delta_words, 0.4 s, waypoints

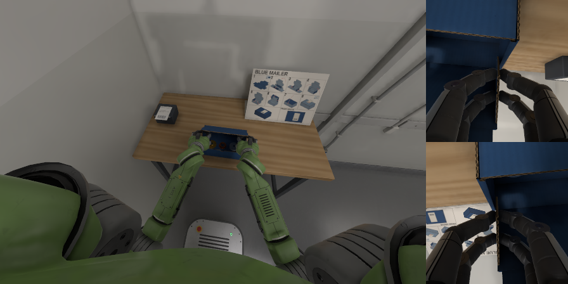R 162 579 404, 14 54 83, -98 -5 20, 0, tips 18 -6 146, 18 7 146, -18 7 146, -18 -6 145. L -50 580 435, 11 54 84, -99 5 9, 0, tips 18 8 146, 18 -6 146, -18 -7 146, -18 8 146. Base. Head 8 56. Camera 1577, 0 83 56, 100 0 0

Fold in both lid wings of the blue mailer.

R right 1 down 4 away 1 tipnear 1 open 1t500524485i500466478m500468480r500529482 L down 1 away 1 tipaway 0 open 6t500505500i500495500m500495500r500505500 B500500500
